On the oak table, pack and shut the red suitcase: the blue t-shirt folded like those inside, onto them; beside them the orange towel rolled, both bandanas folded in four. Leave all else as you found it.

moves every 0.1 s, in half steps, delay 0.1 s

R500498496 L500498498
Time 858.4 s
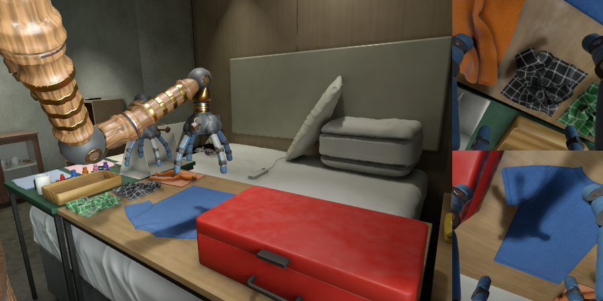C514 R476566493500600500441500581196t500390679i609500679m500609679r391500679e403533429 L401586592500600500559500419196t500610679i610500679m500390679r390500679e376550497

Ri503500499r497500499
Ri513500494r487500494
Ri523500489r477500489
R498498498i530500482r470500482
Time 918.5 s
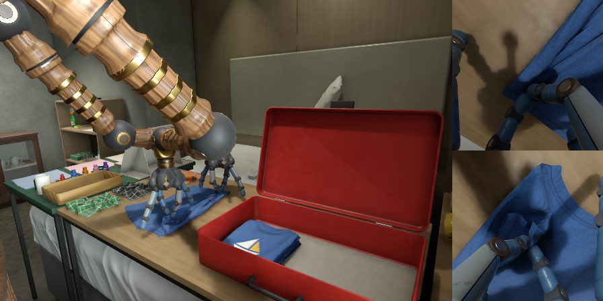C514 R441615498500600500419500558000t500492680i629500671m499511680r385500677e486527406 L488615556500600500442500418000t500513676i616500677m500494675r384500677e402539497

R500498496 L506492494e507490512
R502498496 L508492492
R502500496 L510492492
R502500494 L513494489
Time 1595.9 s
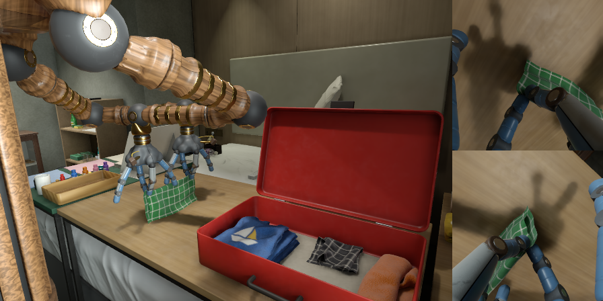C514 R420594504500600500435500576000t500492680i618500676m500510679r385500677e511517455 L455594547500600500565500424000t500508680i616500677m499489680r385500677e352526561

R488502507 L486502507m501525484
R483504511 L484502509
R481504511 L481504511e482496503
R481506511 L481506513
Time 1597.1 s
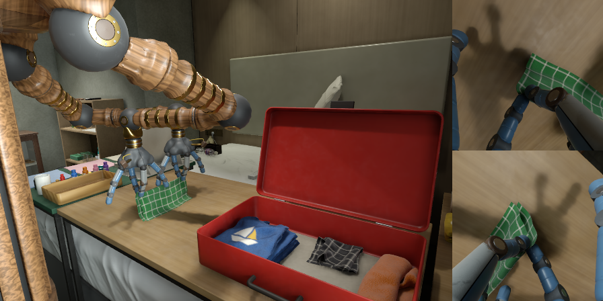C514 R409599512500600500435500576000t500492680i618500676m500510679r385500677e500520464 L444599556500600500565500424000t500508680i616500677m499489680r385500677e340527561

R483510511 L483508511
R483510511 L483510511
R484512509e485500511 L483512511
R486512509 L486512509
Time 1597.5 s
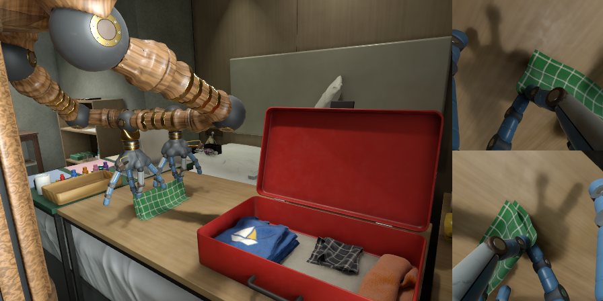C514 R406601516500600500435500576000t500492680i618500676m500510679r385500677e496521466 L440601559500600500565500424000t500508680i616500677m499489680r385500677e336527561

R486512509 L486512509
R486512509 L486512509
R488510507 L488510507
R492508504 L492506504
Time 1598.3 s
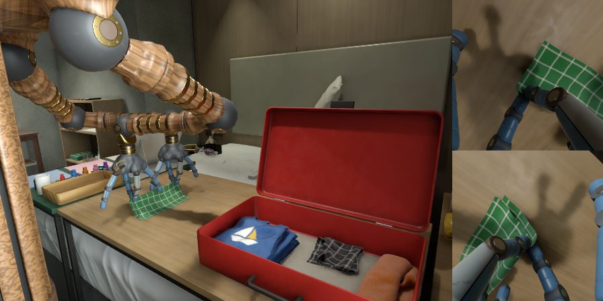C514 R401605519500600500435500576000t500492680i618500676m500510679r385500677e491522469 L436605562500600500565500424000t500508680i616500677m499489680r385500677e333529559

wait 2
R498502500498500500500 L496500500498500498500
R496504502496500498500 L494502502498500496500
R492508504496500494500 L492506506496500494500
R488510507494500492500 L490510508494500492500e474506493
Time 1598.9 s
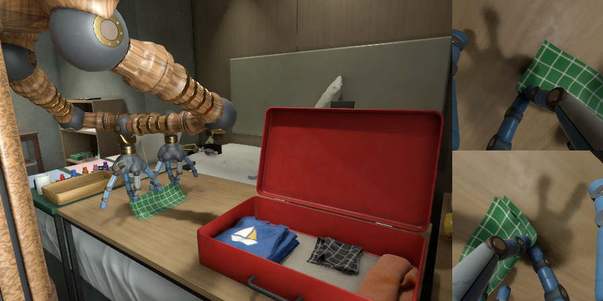C514 R401606520501600498435502576000t500492680i618500676m500510679r385500677e489522470 L436606563502600499565498424000t500508680i616500677m499489680r385500677e330530558

R486512509492500490500 L486512509492500490500
R485514511493500488500 L484512509491500488500
R484516509491500488500 L484514509489500487500
R484514509491500488500 L486514509489500487500
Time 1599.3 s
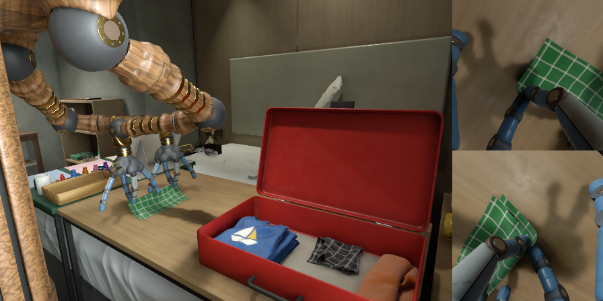C514 R398610522510599492436512576000t500492680i618500676m500510679r385500677e478522476 L433609565510599492564488424000t500508680i616500677m499489680r385500677e322533555

R486512509491500488500 L486514509491500486500
R488512507491500488500 L486512509491500486500
R488512507491500488500 L486512509491500488500
R488510507491500488500 L488512507489500487500
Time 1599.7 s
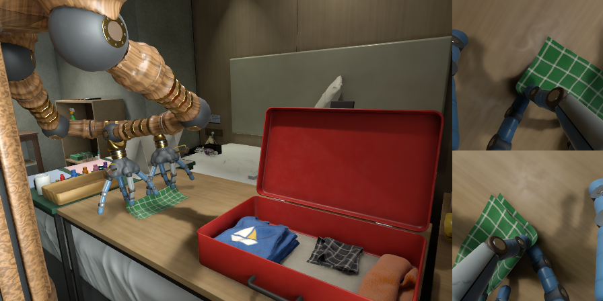C514 R395613524519597484437524574000t500492680i618500676m500510679r385500677e466521481 L430612568520597484562475426000t500508680i616500677m499489680r385500677e315537550

R490510508493500488500e443492519 L490508508491500488500
R492508504493500488500e447492516 L492506506492500490500e484508489
R494504502494500492500e459496510 L494506502494500492500
R496502500496500496500 L496502500496500494500
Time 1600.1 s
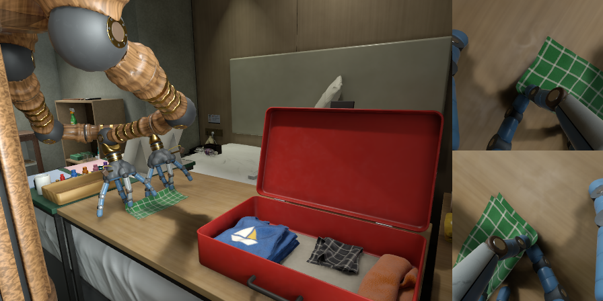C514 R393615526527593477440535572000t500492680i618500676m500510679r385500677e455520484 L428615569528593478559465428000t500508680i616500677m499489680r385500677e311540547

L498500498
R500498498
hold
hold
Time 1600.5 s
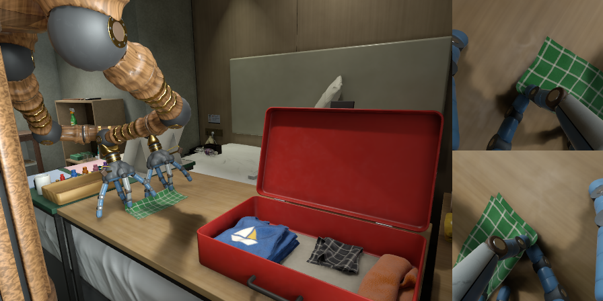C514 R393615526528593476441537572000t500492680i618500676m500510679r385500677e454520484 L428615569530592476559463428000t500508680i616500677m499489680r385500677e310540546

hold
Lt500482489
Rt500511492i505500497m500483489r494500498 Lt500488492i505500498m501518488r494500497
Rt500497497i515500491m500499496r481500490 Lt500504497i516500492m501503494r483500491
Rt500483501i522500486m500512499r477500487 Lt500516500i522500487m501489498r477500486
Rt500484500i518500488m499516500r481500487 Lt500516500m501485500
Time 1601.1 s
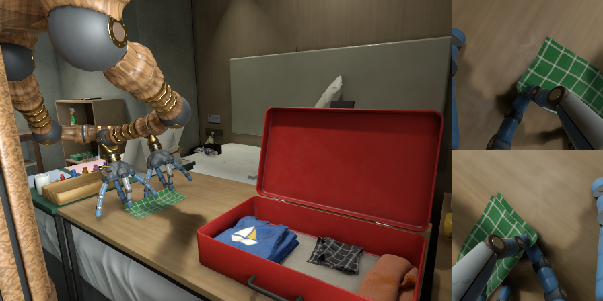C514 R393615526528593476441537572001t500489678i628500671m501510677r372500671e454520484 L428615569530593477559463428001t500510678i627500672m499490677r373500672e310540546

Ri513500489r487500489 Lt500512500i515500489r486500489
Rt500497500i507500494m500507502r492500493 Li510500492m500493502r491500492
Rm500502501 Lt500501500r494500495
hold
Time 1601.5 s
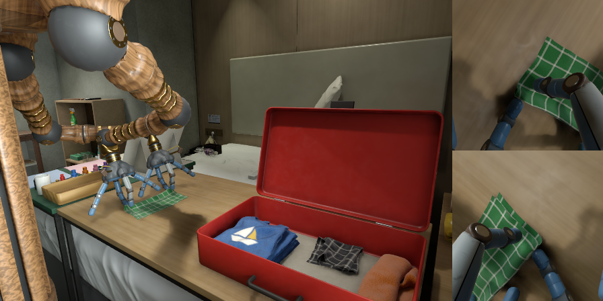C514 R393615526528593476441537572031t500475679i645500658m500525679r355500658e454520484 L428615569530593477559463428031t500525679i645500659m500475679r356500659e310540546

hold
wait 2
R496494500t500496500m500504500 L496492502
R492486506t500490500m500510500 L492484506
R486478509m500509500 L484476509
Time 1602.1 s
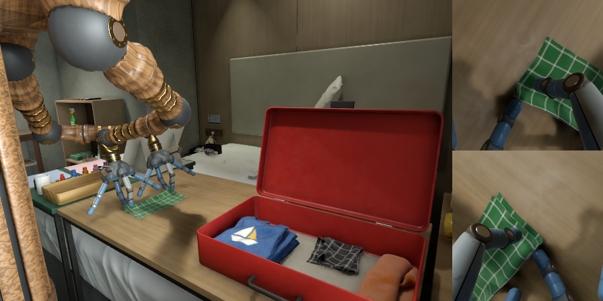C514 R392614526528593476441537572035t500472679i646500658m500527679r354500657e453519485 L427614570530593477559463428031t500525679i646500658m500475679r354500658e310540547

R481470513t500495500 L479468513
R479462513 L479458515
R479458513 L481450513
R481454511 L481448513e487472515
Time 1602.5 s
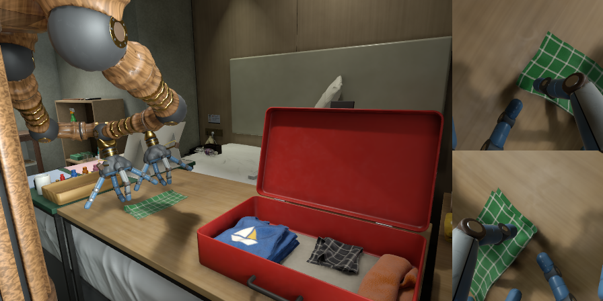C514 R388608530528593476441537572050t500465679i646500658m500534679r354500657e449516487 L423607573530592477559463428031t500525679i646500658m500475679r354500658e306536547

R485452511e483470513 L481448513500500502500
R494454506506508500500 L475454515504500508500
R504456500510518502500 L467460517507498512500
R516462495512524505500 L463466518509498514500
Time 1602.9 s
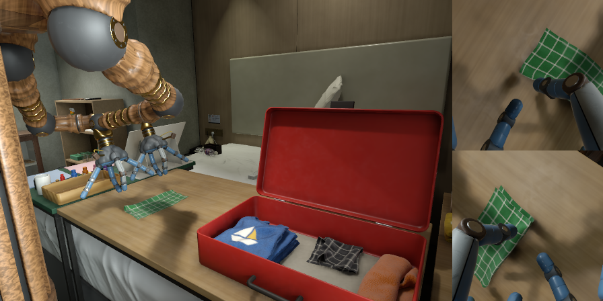C514 R385598532527594478444534575050t500465679i646500658m500535679r354500657e451511488 L417597577527594479560467428031t500525679i646500658m500475679r354500658e303529551

R526466493514526505500 L459470518509500514500
R532472491514528505500 L455474518509500514500
R536476492514528507500 L453476516509500512500e482466509
R536484492514526507500 L453478514511502513500e482464509
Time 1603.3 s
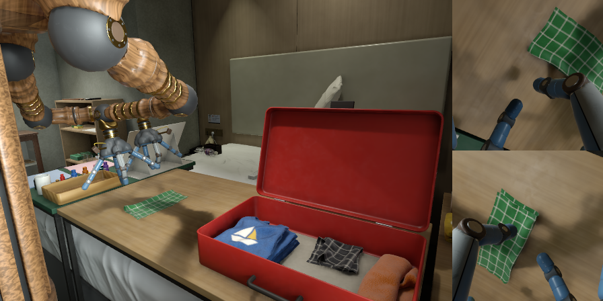C514 R391591532519597483459523588050t500465679i646500658m500535679r354500657e466511485 L408591582517598486564478426031t500525679i646500658m500475679r354500658e298522553

R534488494514526505500 L453478514511504515500e484466507
R532494495512528505500 L451480512509506514500e484468505
R530498497510530504500 L450480510509508512500e480468503
R528500499508530504500 L454484506510508510500
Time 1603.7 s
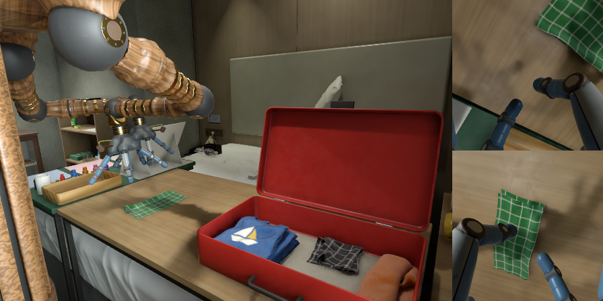C514 R398589531513599490479513597050t500465679i646500658m500535679r354500657e477514480 L397586585507600494562490423031t500525679i646500658m500475679r354500658e293514553

R528498499506530504500e533510481 L458486504510506510500
R530498499506532504500e533508481 L470490501506504508500
R530500497508530504500 L480492501504504506500
R530502499508530504500 L490496500
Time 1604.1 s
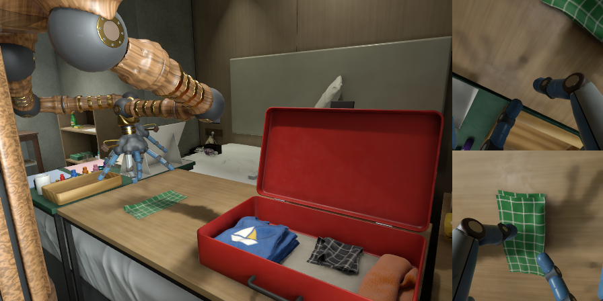C514 R404589532507599493502507600050t500465679i646500658m500535679r354500657e485516475 L388584587501600499559499420031t500525679i646500658m500475679r354500658e289511553

R528500501506530504500
R528502503506530504500
R528502503508530504500
R528502505508530504500e523512479
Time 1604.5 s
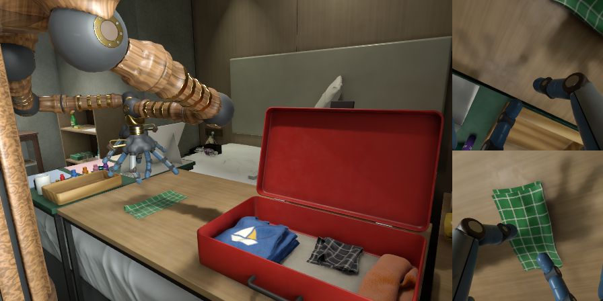C514 R410590533502600497525503597050t500465679i646500658m500535679r354500657e492520470 L387584587500600500559500419031t500525679i646500658m500475679r354500658e289511553

R528506507506530502500e517510483
R528514509502530502500e507512488
R528520511500532500500
R525524513500530500500
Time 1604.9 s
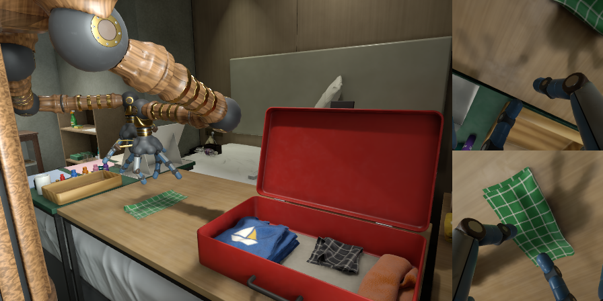C514 R417593535500600499547501588050t500465679i646500658m500535679r354500657e494523466 L387584587500600500559500419031t500525679i646500658m500475679r354500658e289510553

R522524511502524500500
R518518507502518500500
R512512503500512500500
R506506500500506498500
